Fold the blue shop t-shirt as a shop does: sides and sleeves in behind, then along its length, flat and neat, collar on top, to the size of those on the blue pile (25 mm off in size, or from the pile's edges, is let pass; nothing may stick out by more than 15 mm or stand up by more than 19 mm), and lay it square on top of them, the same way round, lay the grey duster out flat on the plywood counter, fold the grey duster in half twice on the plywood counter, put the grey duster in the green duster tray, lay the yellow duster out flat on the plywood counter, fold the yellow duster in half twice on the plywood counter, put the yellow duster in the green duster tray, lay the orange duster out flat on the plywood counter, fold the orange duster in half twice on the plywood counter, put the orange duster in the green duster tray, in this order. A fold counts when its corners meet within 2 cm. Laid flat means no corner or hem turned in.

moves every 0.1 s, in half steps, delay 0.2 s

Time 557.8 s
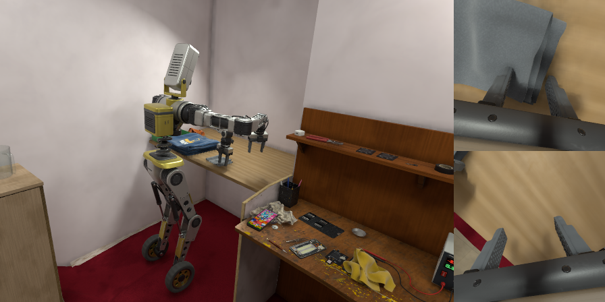C519 R551632641495598517596500528070e523576566 L502667670493599507571510431049e460589717

L496500505501500503500
L497500503501500503496
L497500503503500503500
L497500503503500503496
L494500504
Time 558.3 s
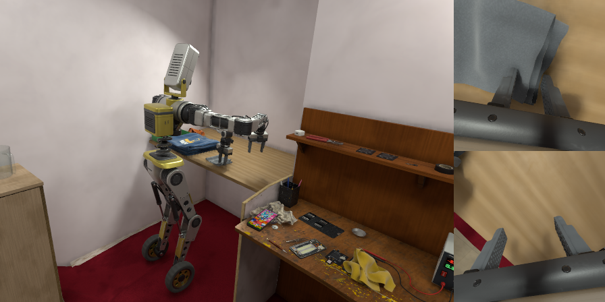C519 R551632641495598517596500528070e523576566 L501667671491599508571512431036e460589718

L496500505504500501495
L496500505503500503500
L497500503503500503500
hold
hold
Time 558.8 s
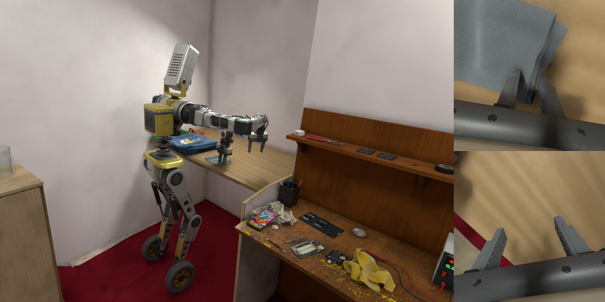C519 R551632641495598517596500528070e523576566 L500667672489599511571516431027e460588717

L500496500500500500504
L503492499500500500506
L503484499494500494500
L501476498488500487503
L500474500484500484500e483480547
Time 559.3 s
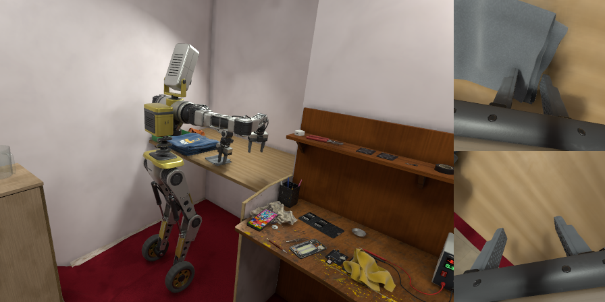C519 R551632641495598517596500528070e523576566 L500666672488599512571517431033e461588717

L498480499484500484500e482482545
L494490504488500487500
L491500507491500490500
L490504509492500493500
L490508509492500493500
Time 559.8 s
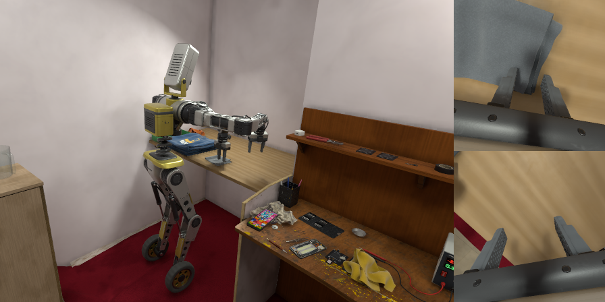C519 R551632641495598517596500528070e523576566 L499661673501600499572499430036e457584728

L494512506
L497514501497500497500
L500516500
L500518500
L502516501499500497500
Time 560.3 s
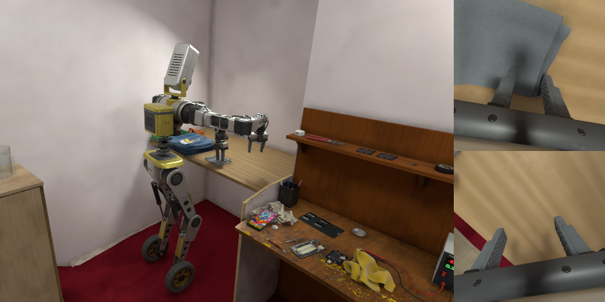C519 R551632641495598517596500528070e523576566 L497663674507600493571491431036e453586733

L500512500
hold
hold
R502500501
hold
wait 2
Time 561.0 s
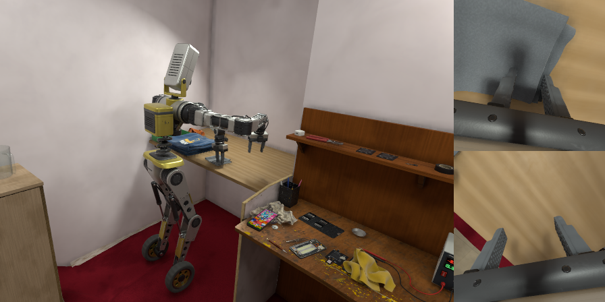C519 R551632641495598517596500528070e523576566 L497666674508599493571489431036e453588734

L497504501496500499494
L494504504495500496490
L494502504496500494500
L494504504495500496492
L494504506
L494504506500500500494
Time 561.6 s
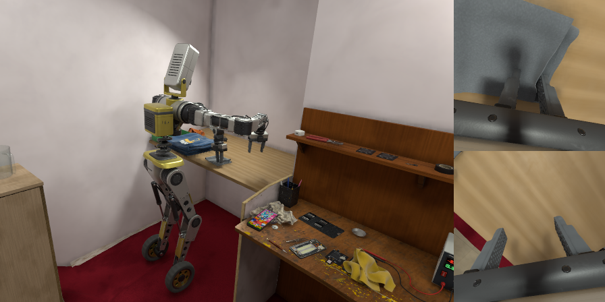C519 R551632641495598517596500528070e523576566 L497666675511599490571485431026e451588736

L495504507
L495504507500500500497
L494504506
L494504506500500500495
hold
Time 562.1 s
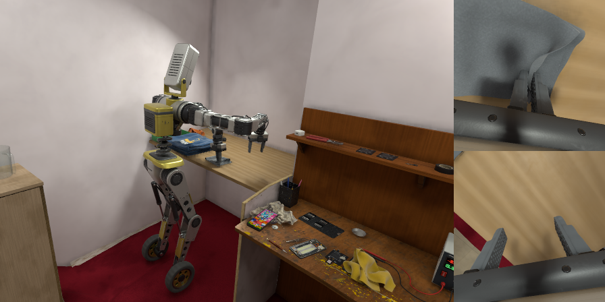C519 R551632641495598517596500528070e523576566 L495666676511599489571484431007e449588738

L497506503
L497506503
hold
hold
L497498503505500504500
L497492503507500509500
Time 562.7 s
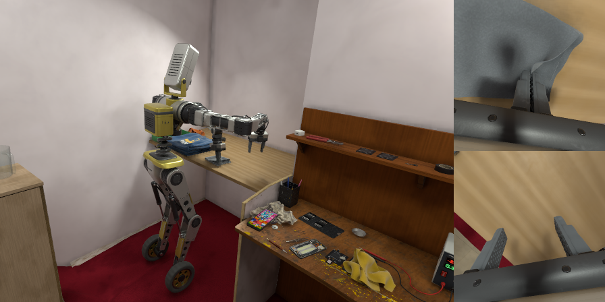C519 R551632641495598517596500528070e523576566 L495666677512599488571483431002e449588739

L497486501507500509500
L498482499508500507500
L499482502508500507500e513478488
L500484500507500509500
L500484500507500509500
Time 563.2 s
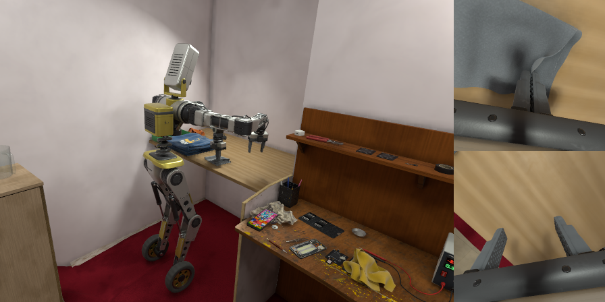C519 R551632641495598517596500528070e523576566 L494663677506600495571492431002e451586737

L500484500506500506500
hold
L499498502501500503500
hold
hold
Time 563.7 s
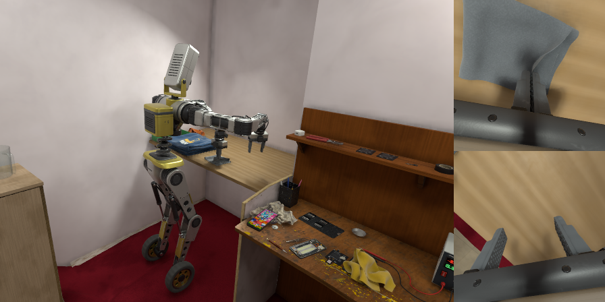C519 R551632641495598517596500528070e523576566 L494660678500600500572500430002e454582733

L501502496
L504502495
L505502493
L505502493
L505502493
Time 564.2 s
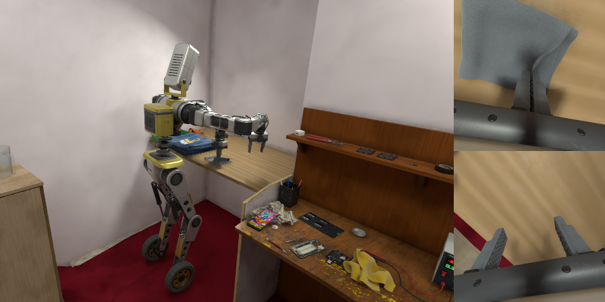C519 R551632641495598517596500528070e523576566 L495660677500600500572500430002e454583733

L504500495
L502500494
L503502492
L505502493
L505502493
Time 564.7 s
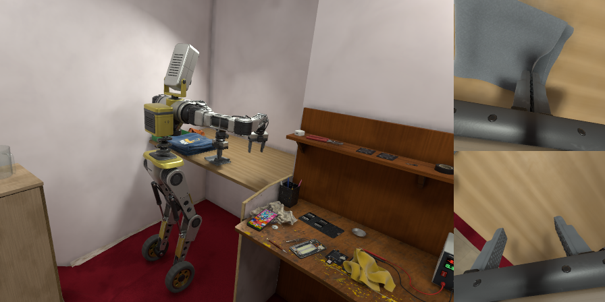C519 R551632641495598517596500528070e523576566 L495660675500600500572500430002e455583731

L505502493
L504500495
L504500495
L504502495
L501502496
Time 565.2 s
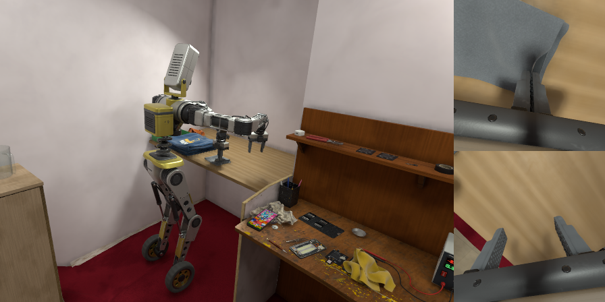C519 R551632641495598517596500528070e523576566 L497661673500600500572500430002e456584729

L501500498
hold
hold
L500508500
L500516500
L500516500
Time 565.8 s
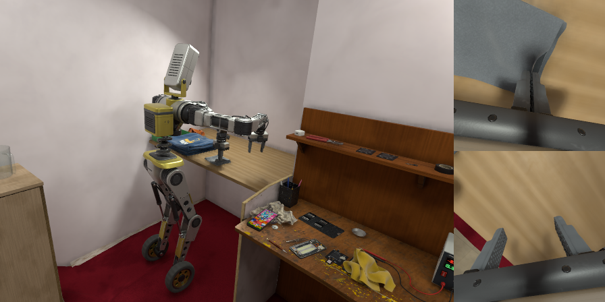C519 R551632641495598517596500528070e523576566 L497661673500600500572500430002e456584728

L500514500
L500510500
L500506500501500498510
L503504499
L503502497499500497512
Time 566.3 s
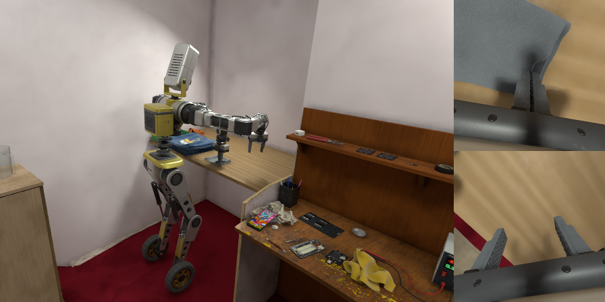C519 R551632641495598517596500528070e523576566 L497665673500600500572500430002e456586728

L506500494497500497500
L510498491495498496512
L512498489495500496500
L512498489497500497500
L510500491499500497500
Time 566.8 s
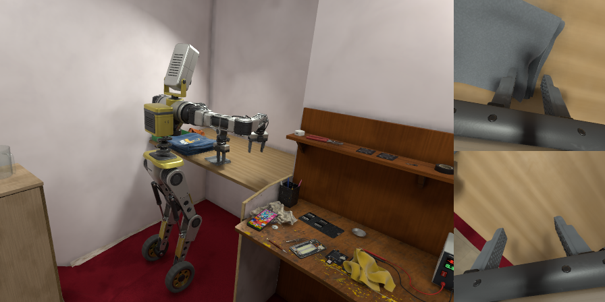C519 R551632641495598517596500528070e523576566 L499665671503600497572496431036e456587728

L508500490499500497500
L510500491
L509500493496500499500
L506502494
L506502496499500497500
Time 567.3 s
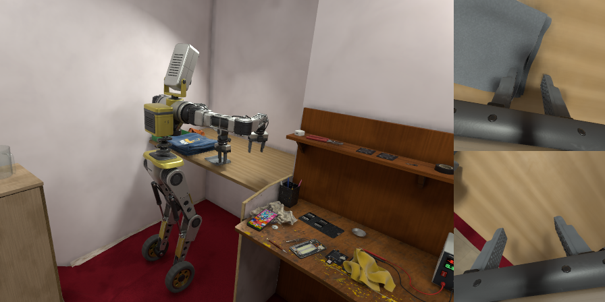C519 R551632641495598517596500528070e523576566 L502665668505600496572493431036e457588726

L504502495499500497500
L503504497497500497500
L503506499497500497500
Le499496502
L500498500502500501500
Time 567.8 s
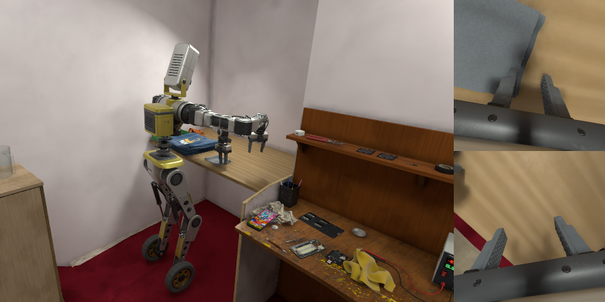C519 R551632641495598517596500528070e523576566 L503665667507599493572490431036e457589726

L499492502505500504503
L499480504506500506500
L500470506506500508500
L499462508506500508500
L497460509506500506500
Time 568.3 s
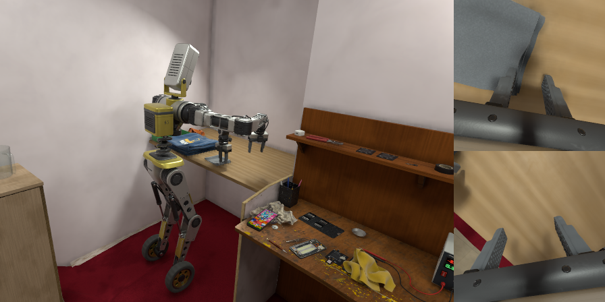C519 R551632641495598517596500528070e523576566 L503663668504600496572494431039e458587725

L496474505505500504500
L499492502
hold
hold
R484510509502496501500 L486500516500516500503
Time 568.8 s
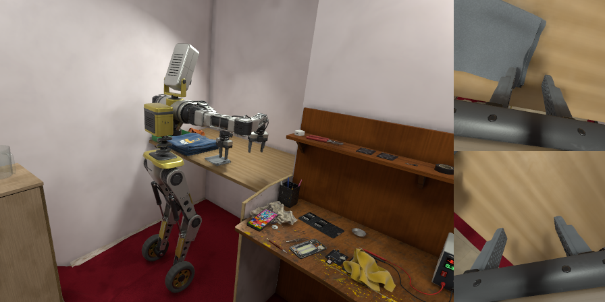C519 R551632641495598517596500528070e523576566 L502656669500600500572500431039e459583724

R465518520503492503497 L473500533500530500506
R460522524505490504500 L471500541500536500500e478484543
R462522523505490504500 L472500537500536500500
R463522521506490502500 L473500535500536500500
R463520521506488502500 L472502532500534500504
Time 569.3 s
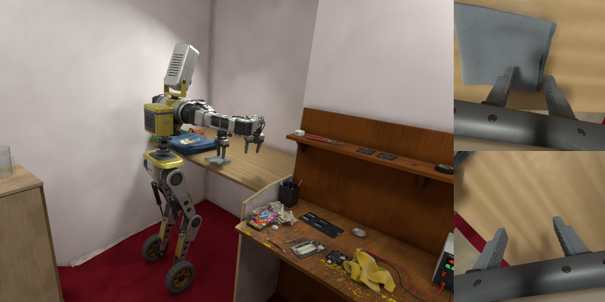C519 R544636645492598519594501534067e524577567 L497656676500600500555500417045e456581730

R463520521505488504500 L473502533500534500500
R465520520505490504500e507498509 L476500532499536502503
R467520520505490504500 L477500530499536502500
R467516520505490504497 L477502528500536500500
R466518518505490504500 L480502527502536501500
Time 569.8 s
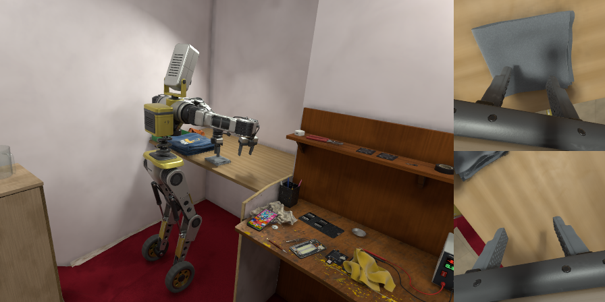C519 R535642651488597523590501543067e525578568 L490656685500600499525499403052e450579740

R471518517508490503500 L481502525502534501504
R473516516508488503500 L481502523500534500500
R473514516505488504500 L482502521500536500503
R474514514505490504500 L484502520500536500500e487490512
R476514513505490504500 L485502518500534500500
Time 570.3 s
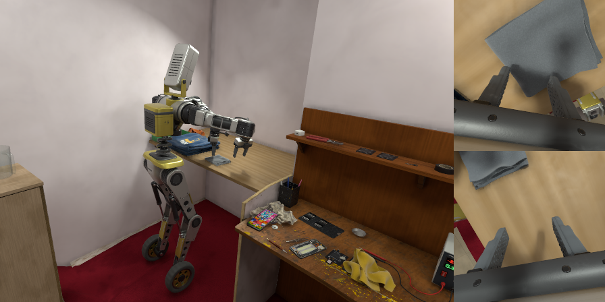C519 R526646656482595527585501552064e526579571 L485657692500600500491500400059e444578746

R479512512506490502500 L488502515500534500500
R481510512506490502497 L488502515500536500504
R483508511505488504500 L489502513500536500500
R487508508505488504500 L492504510500534500503
R489506507505490504500 L495504509500534500500
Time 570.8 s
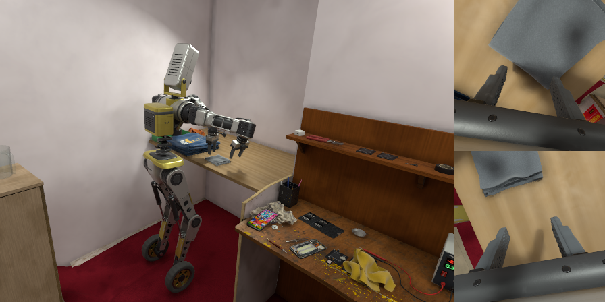C519 R520649659477593529580501560061e528580573 L481657696500600500458500409063e440577750

R492506506505490504500 L494502506500536500500
R494504504506490502500 L496502505500536500500
R496502501506490502500 L499504502500532500500
R498500499 L500508500500520500500
L498514499500506500503e506498496
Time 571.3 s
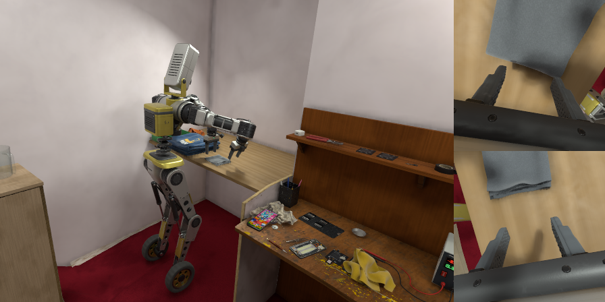C519 R518651661471591531573500568061e528582575 L480658698500600500431500428066e438576751

L500520500e506506494
L500522500
L500520500500500500500
L500516500
L503510499
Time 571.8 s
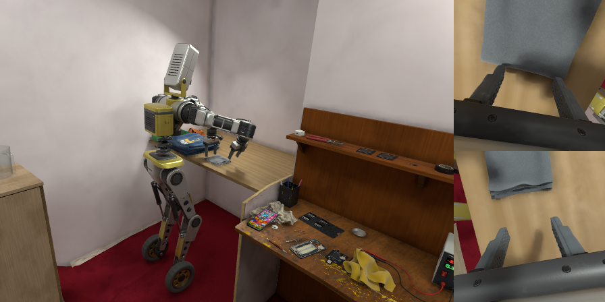C519 R518651661470590531572500569061e528582574 L480663698500600500427500432069e439578751

L503508497500500500497
L503506497500500500509
L503504497
L506502496
L506502496
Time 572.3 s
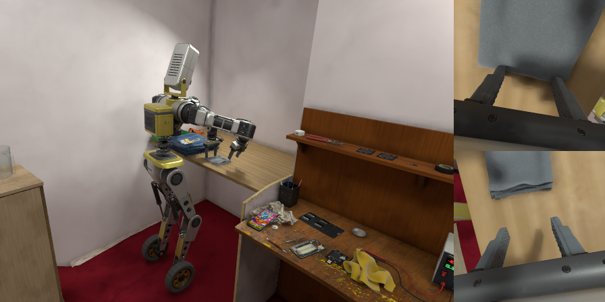C519 R518651661470590531572500569061e528582574 L480665698500600500427500432068e440580750

L504504495
L503506497
L503506497
L503506497
L503508497
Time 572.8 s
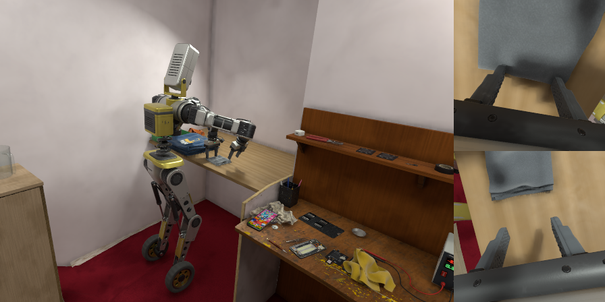C519 R518651661470590531572500569061e528582574 L482666697500600500427500432068e441581749

hold
hold
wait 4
R469510523501500503500
R438520544503500503497
R428524549503500503500
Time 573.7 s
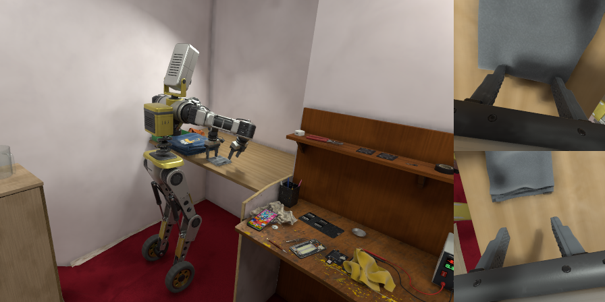C519 R518651661470590531572500569061e528582574 L482666696500600500427500432068e442581748

R435522545505502504500e516520546
R444520538e514514543 L500508500
R453518532503502503500
R463520525505502504500
R475522517
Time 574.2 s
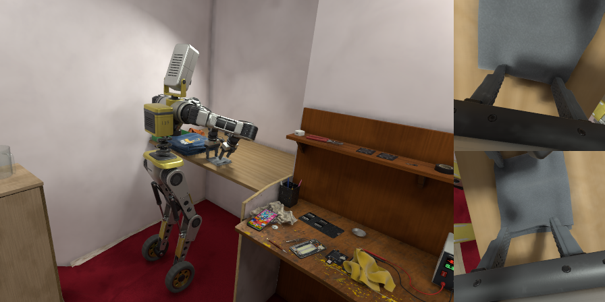C519 R501657672468588534573500569058e533587586 L482666696500600500427500432068e442581748

R488520511501500503500
R494520506
R496520505
R497520503
R499516502
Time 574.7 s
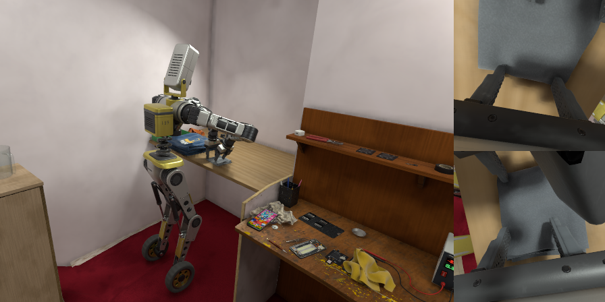C519 R494663677466587536573500568058e533592592 L482666696500600500427500432068e442581748

R499510502
R502504501
R503502497
R506502494
R507502492
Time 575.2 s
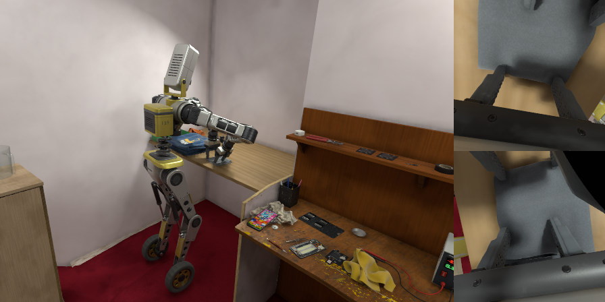C519 R494665677466587536573500568058e533593593 L482666696500600500427500432068e442581748

R510502491
R510502489
R512502489
R510502489
R510502489
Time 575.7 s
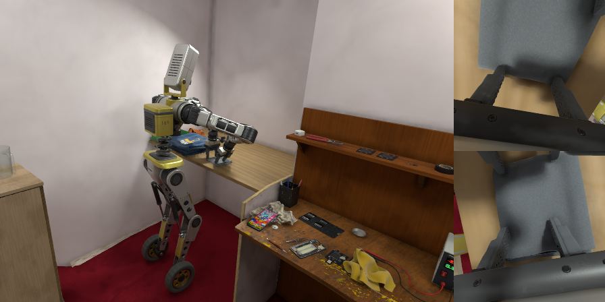C519 R496666675466587536573500568058e533592590 L482666696500600500427500432068e442581748

R510502489
R509504493
R508504494
R506504494
R506506496
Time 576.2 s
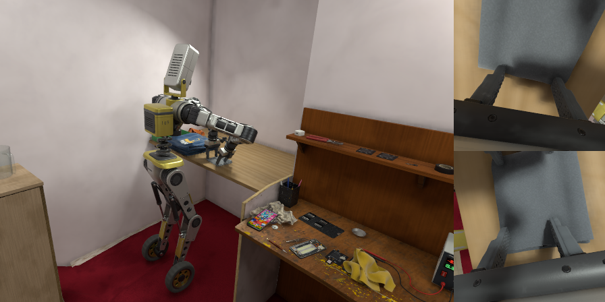C519 R498665673466586537573500568058e532591587 L482666696500600499427500432068e442581748

hold
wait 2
R503504497
R505496498
R508486496
R508474496
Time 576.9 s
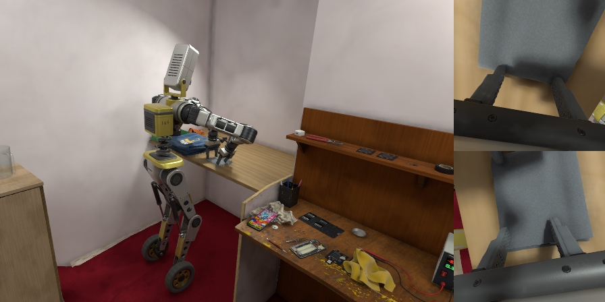C519 R499665672465586537573500568058e532591586 L482666696501600499427500432068e442581748

R510466497
R515468495499500497500
R522474491
R529476489497498497500
R537478486497498497500
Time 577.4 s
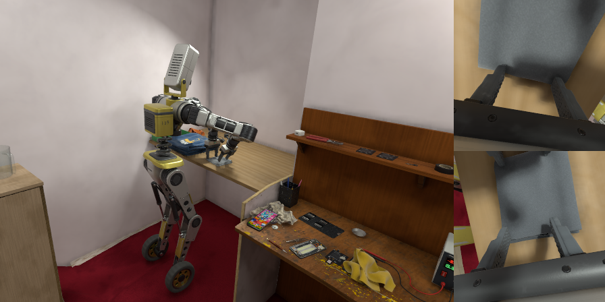C519 R501659671467587536573500568058e532588584 L482666696500600499427500432068e442581748

R546480484497498497500
R553482481497498497500
R559484478495498496500
R559486478e495482483
R539492486
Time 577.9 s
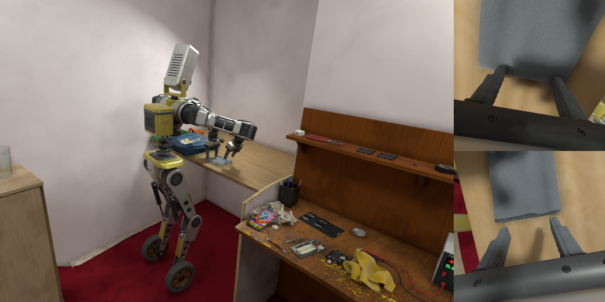C519 R512653666468589533572500569058e530584579 L482666696500600499427500432068e442581748

hold
hold
hold
hold
L499498502
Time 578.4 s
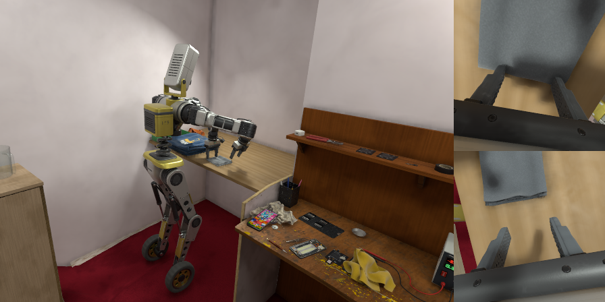C519 R520651663469590532572500569058e529582577 L482666696500600499427500432068e442581748

L497486503
L496476505
L498470506503500499494
L496466511506498496500
L491464518510494491493e488464511
L486460529513492488500e483460513
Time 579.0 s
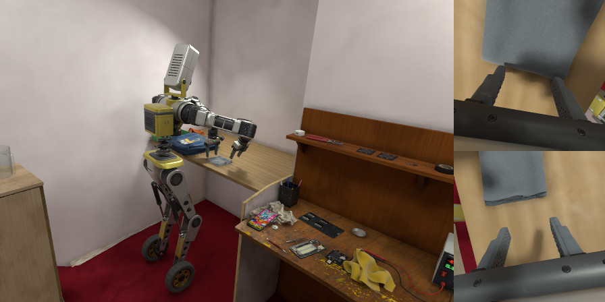C519 R520651663469590532572500570058e530582577 L482662697501600500427501432062e441578749

L486462533513494488500e478460515
L490476522507496492500e483476511
L497492508
hold
hold
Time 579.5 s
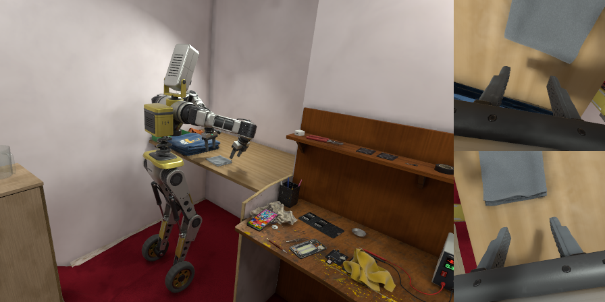C519 R520651663469590532572500570058e530582577 L479652703510599510431514429055e436569753

B499500500
B493500500
B481500500
B467500500
B454500500
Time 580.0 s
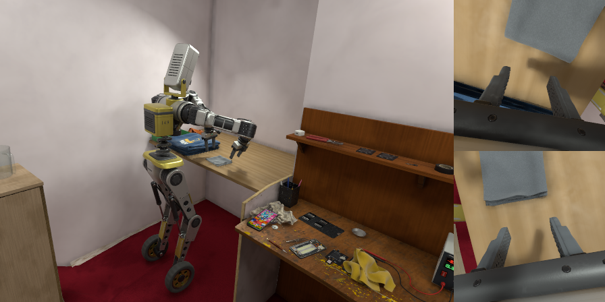C519 R520651663469590532572500570058e529582576 L478652703510599510431514429055e435569752

B445500500
B441500499
B439500499
B441500500
B446500500
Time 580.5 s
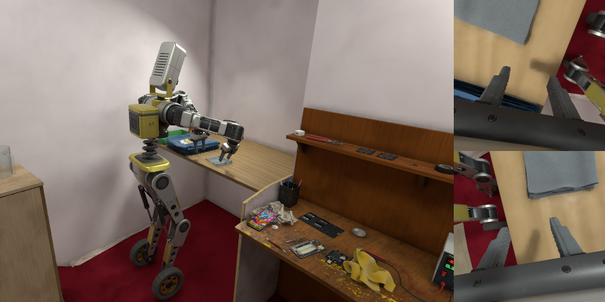C519 R500651646469590532572500569058e510582560 L459652687510599510431514429055e416569736

B454500500
B464500500
B477500500
hold
hold
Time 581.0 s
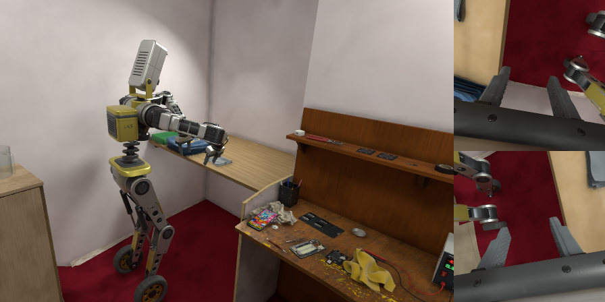C519 R479651628470590532572500569058e489582542 L438652668510599510431514429055e395569718

hold
hold
hold
hold
hold
